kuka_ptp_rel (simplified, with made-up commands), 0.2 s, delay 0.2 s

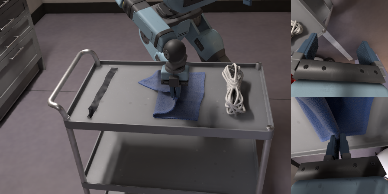R joints -60 127 31 69 -59 68 -134, 656 -630 939, -1 0 -100, 72 69 -1, 8. L joints 97 3 -78 82 -85 103 -99, 546 -97 1115, 0 0 -100, 0 100 0, 94. Torso joints 225. Camera 1467 -1270 1680, -69 43 -59, 58 81 -8

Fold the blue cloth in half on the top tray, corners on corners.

R: PTP_REL {A1 -0.79, A2 0.64, A3 0.18, A4 -0.35, A5 0.28, A6 -0.49, A7 0.24}
R: GRIP(0.6)
L: PTP_REL {A1 0.00, A2 0.10, A3 0.03, A4 0.15, A5 0.01, A6 -0.01, A7 0.05}
